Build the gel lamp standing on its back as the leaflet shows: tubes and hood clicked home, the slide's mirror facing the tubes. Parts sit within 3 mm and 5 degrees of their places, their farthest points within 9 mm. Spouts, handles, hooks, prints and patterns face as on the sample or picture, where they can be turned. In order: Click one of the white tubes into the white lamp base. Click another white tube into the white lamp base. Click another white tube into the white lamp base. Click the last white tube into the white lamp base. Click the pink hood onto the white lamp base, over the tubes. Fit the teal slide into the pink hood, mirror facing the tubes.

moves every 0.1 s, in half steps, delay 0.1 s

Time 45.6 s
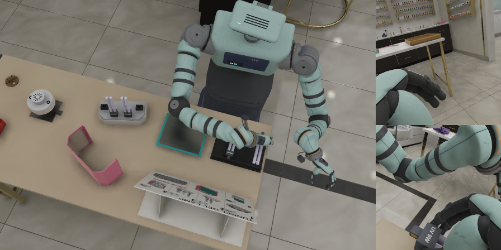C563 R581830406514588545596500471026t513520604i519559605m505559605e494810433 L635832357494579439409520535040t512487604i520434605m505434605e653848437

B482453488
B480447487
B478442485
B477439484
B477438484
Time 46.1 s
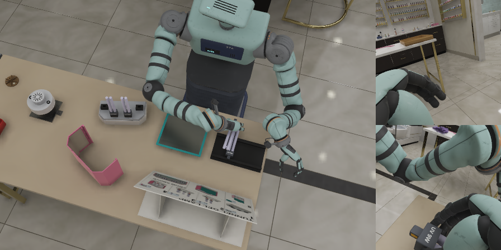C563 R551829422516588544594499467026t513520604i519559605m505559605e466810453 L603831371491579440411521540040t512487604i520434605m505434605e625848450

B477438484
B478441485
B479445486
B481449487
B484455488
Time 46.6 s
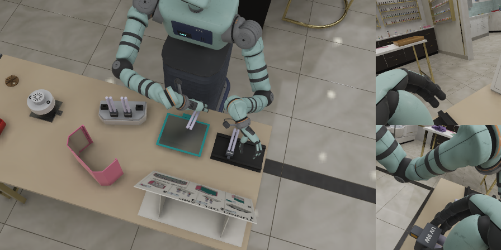C563 R516829444519588543592499461026t513520604i519559605m505559605e433810480 L564831390488579440413521545040t512487604i520434605m505434605e592848467

B486463490
B489472492
B493481495
B497490498
Rt500519495m500490496
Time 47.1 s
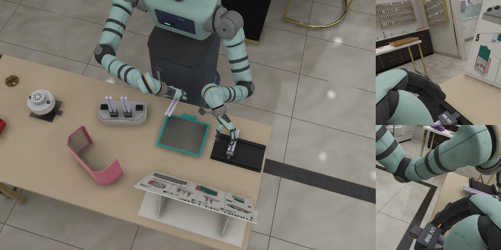C563 R496829458521588542591499458026t513520604i519559605m505559605e416810496 L543831401486579440415521548040t512487604i520434605m505434605e573848478

hold
hold
hold
hold
hold
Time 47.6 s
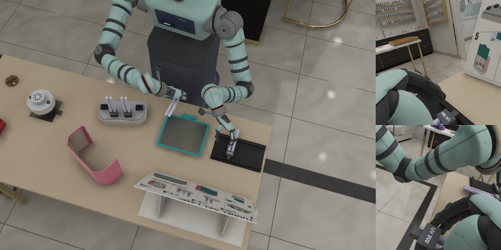C563 R496829457520588543591499458027t512520604i519559605m505559605e415810496 L543831401486579441415521548040t512487604i520434605m505434605e573848478

hold
L501498503
L508500506500494507500
L518500510501486516500
L525504513502482521500
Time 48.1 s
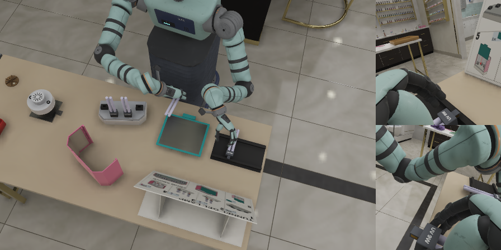C563 R496829457520588542591499458027t512520604i519559605m505559605e415810496 L543831401486579441414520547040t512487604i520434605m505434605e572848479

L531508512503480524500
L529510508504482519500
L522508503503486514500
L512502504
hold
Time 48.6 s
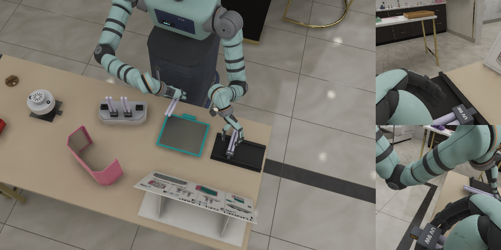C563 R496829457520588542591499458027t512520604i519559605m505559605e415810496 L551834403480577440405500532040t512487604i520434605m505434605e567853482

hold
L499496502
L500498500
Rt502520494 L504510488499498502500e522492496
L504524476
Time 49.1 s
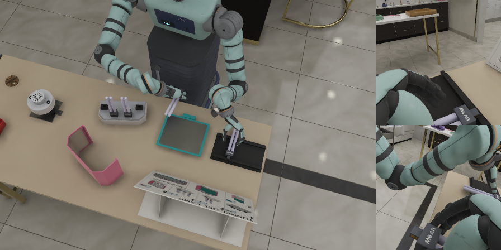C563 R496829457520588542591499458027t512520604i519559605m505559605e415810496 L551835403480577440405500531040t512487604i520434605m505434605e567853482

L504530473
L501530474t501497500i500503500m500503500
L495524479t501495500i500505500m500505500
L495516487m500505500
L496508495t500496500i500505500m500505500
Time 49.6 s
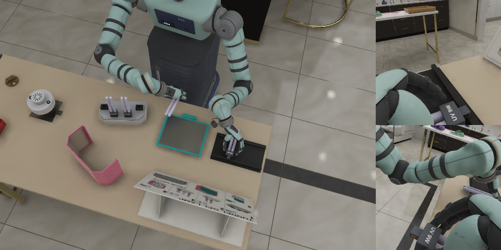C563 R496829457520588542591499458026t512520604i519559605m505559605e415810496 L552843396480577439405500530035t513485604i520437605m505437605e573851482

Lt500496500i500504500m500505500
L499496502t500501500i500504500m501500500
Lt500497499i499501500m500502499
Lt501488498i499504499m500505498
Lt501480495i499507498m499509497
R498494503 L499492502t501480495i499508498
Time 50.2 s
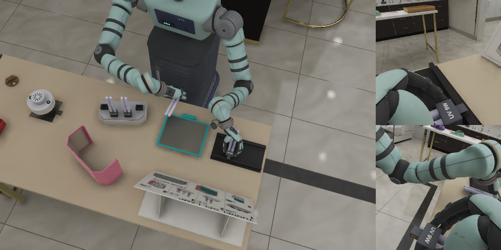C563 R496829457520588542591499458026t512520604i519559605m505559605e415810496 L552845395480577439405499531029t513482604i520441605m506441605e573850482

R488488504494498501500 L499470502t501480495i499510498m499510497e496492488
R475480505489498502500 L498444503498502499500m500511497e487486476
R469476506486498503500 L488426506497506493500e477484470
R469476506488498504500 L478422507496512488500e477480467
R468476504487496505500t503519494 L471442507496518481500e495480475
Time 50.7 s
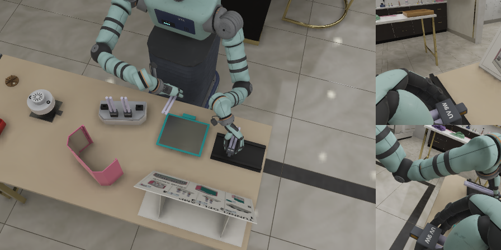C563 R492826458519591536591498459026t512520604i519559605m505559605e411809497 L551835395480577439405502533027t513481604i520442605m505442605e570848478

R465474505485496504500 L464468509497522476500e515482486
R462472505482496505500 L460482512495526475500
R459470506481496504500 L459486510495526475500
R458470508481496504500 L460488512495526475500
R457474506481496506500 L459488513494526474500
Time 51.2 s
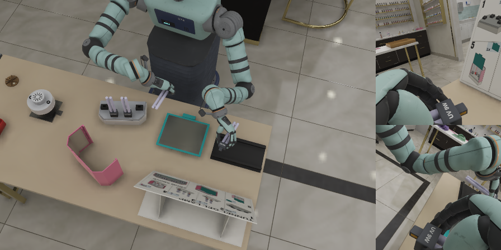C563 R482820458514596522593495463026t513520604i519559605m505559605e402804500 L541826397485579440417523551027t513481604i520442605m506442605e573844474

R458474505481494506500 L458488515494526474500
R459474503482494505500 L458488515497528473500e523474484
R459476503481496504500 L460488516497526473500e521472483
R461480504479496505500 L460488516495526475500
R459480506481496506500 L459488518495526475500
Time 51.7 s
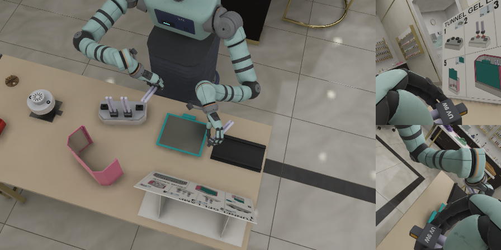C563 R470814457509599504594492468026t513520604i519559605m505559605e393800506 L530824400490579440441544568027t513481604i520442605m506442605e579838471

R461480504482496505500 L458490519495526475500
R462482503481496504500 L458490519495526475500
R462484503479496505500 L459490520495528475500e508468481
R462486505481496506500 L458490522495528475500e506468480
R463488504481496506500t501519495i499490497 L458488522495526475500e500472483
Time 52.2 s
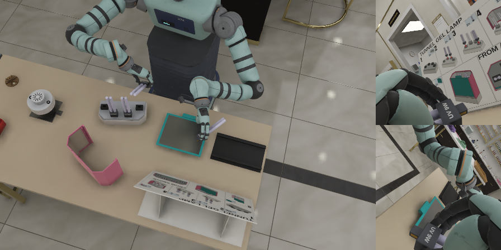C563 R459809457505599485596491473026t513520604i519559605m505559605e385797512 L518822404495578438472558576027t513481604i520442605m506442605e581831467

R463488501479496505500 L457488524495526475500e495474482
R463490504482496505500 L457490526497526473500e495474482
R463492504482494505500 L457492526497526473500e493476483
R464490502479494505500 L457490526495526475500e491476482
R466494501479496505500 L458490529495526475500e488476482
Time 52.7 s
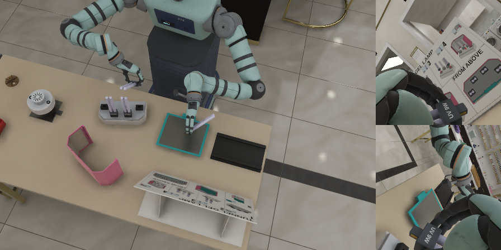C563 R449807457501595468597491479027t513519604i519559605m505559605e379797520 L507820410499577436507564576027t513481604i520442605m506442605e580825462

R466496501481496506500 L458490529495526475500e486476481
R467496502481496506500 L458492529495526475500
R467500502481496504500 L457494531497526473500
R466500501481496504500 L456492533497526473500
R467500502479496505500 L456490535495526475500
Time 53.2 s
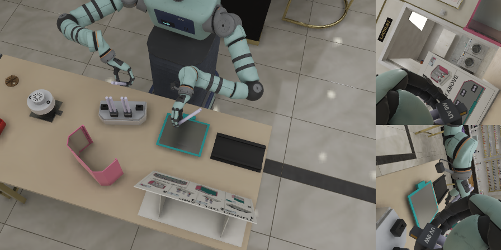C563 R439806456499587450599492485027t513519604i519559605m505559605e373799529 L495819418502574432541561568027t513481604i520442605m506442605e576819457

R470502501479496505500 L456490535495526475500e475474483
R470506501482496505500 L457492534497526473500
R468506500481496506500 L456492535497526473500
R470508498479496505500 L457492538495526475500
R470508498479496505500 L457492538495528475500
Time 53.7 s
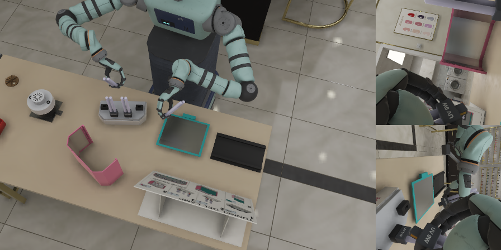C563 R430808455498576435599495490027t513519604i519559605m505559605e370803538 L482817427503570429571549551027t513481604i520442605m506442605e568814453

R471510500479496505500 L457492538495526475500
R471512500481496506500 L456494540497526473500e457474485
R472514498482498505500 L456494543497526473500e457472485
R473516496481498504500t500520495i499491498 L456492543495526475500e455474488
R473520496479496505500 L456492543497526476500
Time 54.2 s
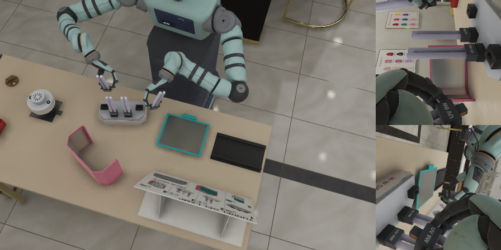C563 R421811453497562421600497495027t513519604i519559605m505559605e368808547 L469816437502566425591530529027t513481604i520442605m506442605e557808449

R478528490484496506500 L458492544498526474500
R484538481488498504500 L458496544497526473500
R490536479492498502500 L458512532495524475500
R498532482 L463526515496522478500
R500524486 L477534498499514487500
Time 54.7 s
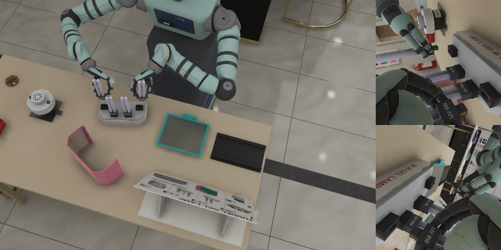C563 R415820449498550414600500498026t512519605i519559605m505559605e370816551 L456817447500563422600506505027t513481604i520442605m506442605e543802447

R502514489 L493536485499506497500
R505504496 L502522489
hold
hold
hold
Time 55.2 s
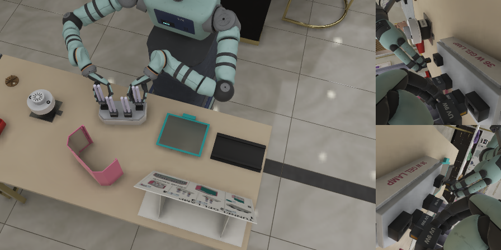C563 R415824446498550413600500498026t512519605i519559605m505559605e371819550 L453824445498562422600500498027t513481604i520442605m506442605e542805448

R502498501 Lt503480494
hold
L503498499
L506498499
hold
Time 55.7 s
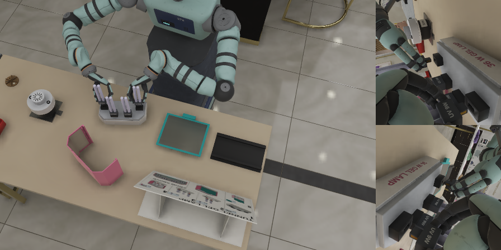C563 R415824446498550413600500498026t512519605i519559605m505559605e371819550 L453824445498562422600500498027t514481604i520441605m506442605e543805448

hold
Rt502520494
hold
R503498499 L502496501501502498500t500481494m499510496
R506502495502498501500 L501498496502504497500
R507504493 L501502496502504497500
R505506496 L503506499
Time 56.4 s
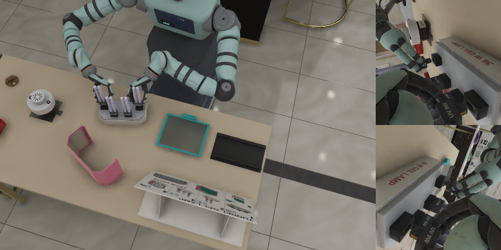C563 R415825445499551414600500499026t512520604i519559605m505559605e371819549 L453825444498563422600499496027t513481604i520442605m505442605e544804448

R502508501 L502508501
R501508503 L502508501
R502508501 L503508502
R502508501 L503508502
R502504501 L502506501
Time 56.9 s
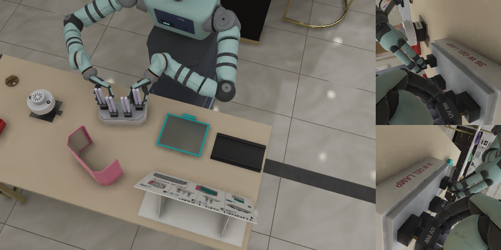C563 R415828445499551414600500499026t512520604i519559605m505559605e372820549 L453828444498563423600498496027t513481604i520442605m505442605e544806448

R503500502
hold
hold
hold
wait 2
R504496501
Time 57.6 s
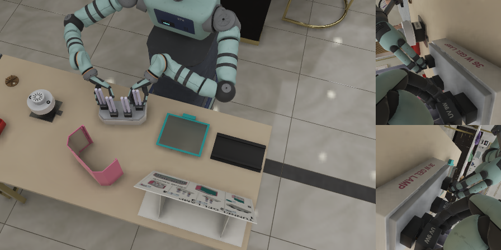C563 R415829445499551414600500499026t512520604i519559605m505559605e372821549 L453829444498563423600498496027t513481604i520442605m505442605e544806448

hold
R504496501
hold
hold
R503502502501502498500t503524492i499489497m500489496 L503504502499498502500t500477493i498512496m500511495
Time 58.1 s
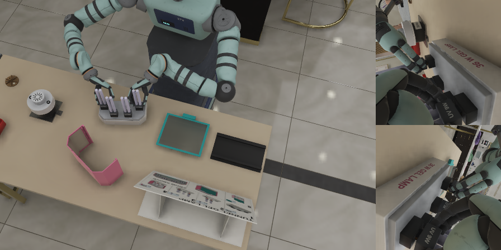C563 R416829445499551414600500499026t512519604i519559605m505559605e372821549 L453829444498563423600498496027t513481604i520442605m505442605e544806448

R503510502501504496500t504532487i499485495m500485494 L503510502499496504500t502469488i498516494m500516493
R503514502500506493500t504533487i499484495m499484494 L503514502500494507500t502467487i498516494
R503518502501508491500t505534486i498483495m499483493 L503518502502492508500t504466487i498517495m499517494
R504524501501510491500t507534486 L503524502502490508500
R503528499503508492500 L503528499503492507500
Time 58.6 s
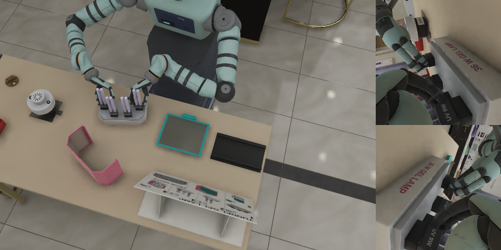C563 R416831446497550414600495493025t507520604i519557605m505558605e373824550 L453831445498563422600505501026t508480604i519443605m506442605e544810449

R503526499503504495500t509535485i500485495 L501526498503494502500
hold
R501508496504496505500 L502510494502504494500e503488495
R501494496503490509500 L502496494502510489500
R501486496502490511500 L502490494502512487500
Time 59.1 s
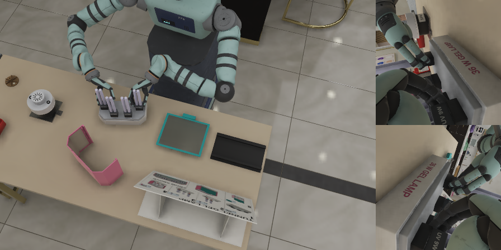C563 R416833446497551414599494492025t502520603i520557605m506558604e374826551 L453832445499563422600506503025t504480603i519443605m506442605e544812450

R502482497500490510500 L503486495501510488500t510466487m499518493
Rt509534486 L504486498
R504488501
Lt505466486m498517492
Rt506534486
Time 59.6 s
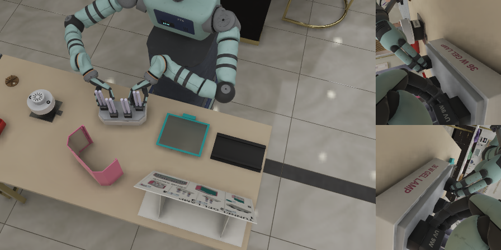C563 R416831445498551414600499497025t507520604i521558605m506558605e372822549 L453830444499563423600499497026t508481604i520443605m506442606e544808448

hold
hold
hold
R503500502t504529490i498486496m498486495 L502498501t503470489i498514495m500514494
R503502502t501513497i499494499m499494498 L502500501t501487497i499506499m500506498
Rt500499500i500501500m501500500 Lt501500500i500499500m499500500
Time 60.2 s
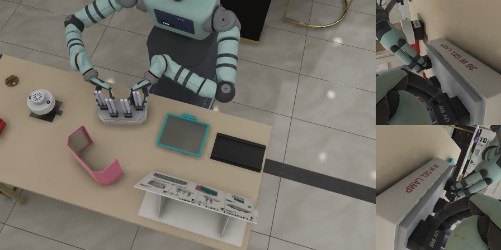C563 R416831445499551414600499497026t506520604i521558605m506558605e372822549 L453830444498563423600499497026t507481604i520443605m505442606e544807448

R503498502i500501500m501501500 Lt500501500i500499500m499499500
Rt500499500i500502500m500502500 L502498501t500501500i500498500m500498500
Rt500499500i500502500m500502500 Lt499501500i500498500m500498500
Rt500496500i500504500m500504500 Lt500504500i500496500m500496500
Rt503493500i500505500m499505500 Lt502506500i500494500m500494500
Rt505495500i499504500 Lt504504500m500496499
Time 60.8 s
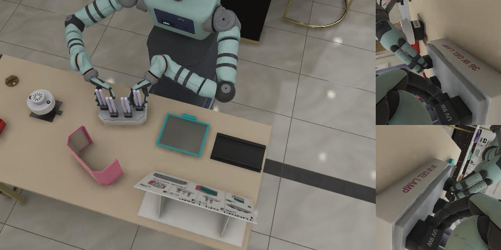C563 R416831445499551414600499498033t506516604i521562605m507562605e372822549 L453831444498563423600499497033t508485604i520439606m505439606e544808448

Rt505499500 Lt504501500i500498500
hold
R502496504 L504494505t501499500
R502490511 L504484519
R502484521 L502470536500502500500
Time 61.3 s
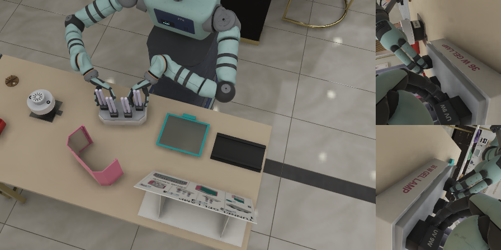C563 R416831445499551414600499498041t512512604i520565605m506566605e372822550 L453830445498563423600499497041t512488604i520435606m505435605e544808448

R504480532 L505454545
R504476537 L508442545501502498500t501497500i500503500m501502500
R503470538502500501500 L512432532504506498500t501491500i500509500m501508500
R503468538503502499500t501503500i500497500m500497500 L517420514506510499500t500488500i500512500m500512500
R504464537504504498500t501509500i500492500m500491500 L523414494508512498500t500489500i500506500m500510500
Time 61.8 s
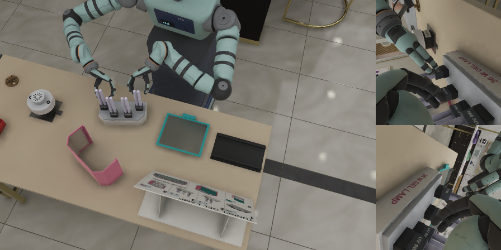C563 R416826454498551414600499497040t512512604i520566605m506566605e370819556 L454818454496564424600499494034t513485604i520438606m506437605e540801447

R505460535506504499500t501512500i500488500m500488500 L528410478512514496500t500497500i500505500m500505500
R506460531506506499500t500508500i500492500m500495500 L527412472512516496500t500497500m500502500
R504462522506506499500t500507498i499496499m500496498 L524418473511516498500t501494498i500506498m500504498
R503470517506506499500t500499500i500498500m500497500 L519434479508512498500t500499500i500501500m500501500
R502476511504504498500t500501500i500498500 L515454486506508499500t500500501
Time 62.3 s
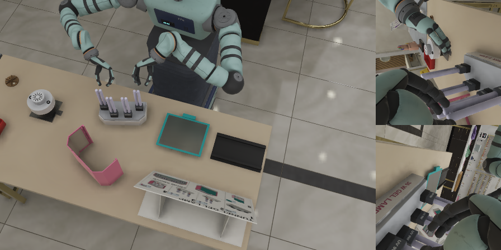C563 R416816462495556417600498492018t513524604i520554605m506556605e366811562 L460795450488572432598497480013t513474604i520448605m505448605e550786446

R501486506503502499500t500501501 L508476491
Rt500500501m500499500
R503496502500500500500t501513496i499493498m499492497
Rt500501500i500500501m500499500
Rt500508498i500497499m500497499 Lt500500499
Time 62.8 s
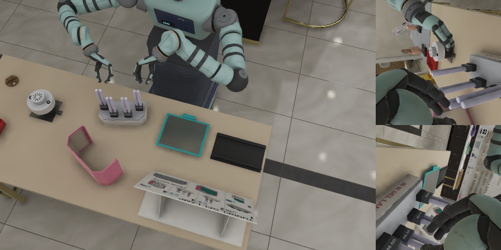C563 R416814464493557418599498490011t513527604i519551605m505551605e366809562 L462789447486574434597497476014t513474605i520447606m506448605e553783446

Rt499495502i501503501m500504501
R502498501 B503500498
B512499491
B525498482
B537497474
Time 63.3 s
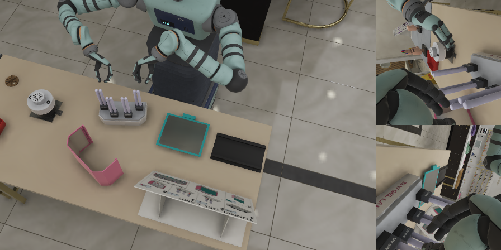C563 R415813464492557418599498489013t512527604i520552605m505552605e365809562 L460789447485573434597498475014t513474604i520447606m506448605e550783444

B546495468
B552495464
L501494506 B553495463
B550495465
B544495469
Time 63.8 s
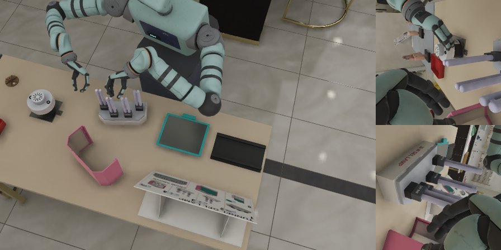C563 R389814452483558420597497477014t512526605i520552605m505553605e353809556 L432790430477574437593497464014t513474604i520447606m506448605e522783417

B535496475
B523498483
hold
hold
hold
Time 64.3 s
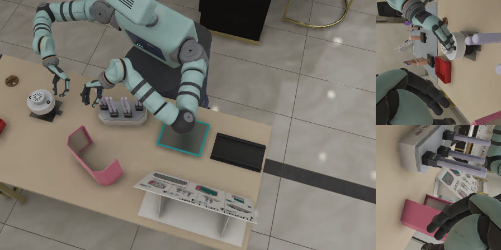C563 R372814447476558422595497469014t512526605i520552605m505553605e344809555 L413790422473574439590497456014t513474604i520447606m506448605e503782401

hold
hold
hold
hold
hold
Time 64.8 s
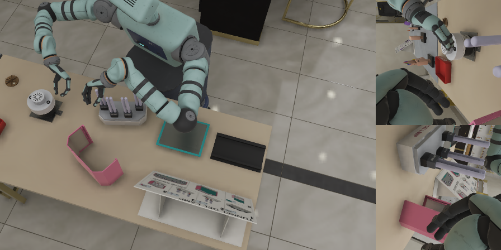C563 R373814447476558422595497469014t512526605i520552605m505553605e345809554 L414789422472574439590497456014t513474604i520447606m506448605e503783402

R510490485504504498500 L506490480503504499500
R515488461508510496500 L504488452505508496500
R520484439512514494500 L510492426508512496500
R527478429516518491500 L514492413509514497500
R532474425517520493500 L519496409509514497500
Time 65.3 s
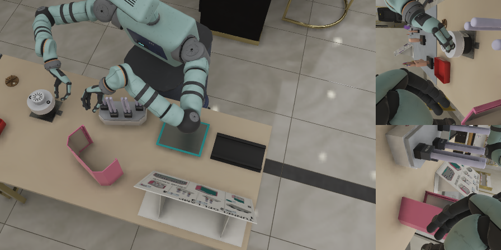C563 R375812440473563427593496463014t512526605i520552605m505553605e343808544 L415788413471577443587497451014t513474604i520447606m506448605e507785401

R535472425517520493500 L525502411508516496500
R537470426517520490500 L530510411508516496500
R541470426517522490500 L534514412507514497500
R543470427516522491500 L536520416505512496500
R543470430516520491500 L537524419505512496500
